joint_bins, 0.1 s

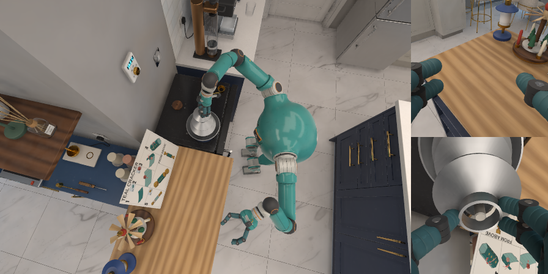R joints 146 54 -78 78 116 -98 -50, 517 -60 1203, 20 15 -97, -36 93 7, 37, tips 0 -27 145, 12 26 146, -12 27 147. L joints 11 70 66 135 -132 96 -52, 400 559 1159, 81 49 -32, 52 -85 -1, 74, tips 0 46 146, 12 -45 146, -12 -45 147. Torso joints 403. Base. Camera 482 417 2135, 2 -33 -95, -100 2 -3

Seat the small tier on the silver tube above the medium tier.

127 129 128 130 127 130 129 44 128 128 128 128 128 128 128 128 128 128 128 128 128 128 128 128 150 128 128 128 128 128 128 128 128 128 128 128 128 128
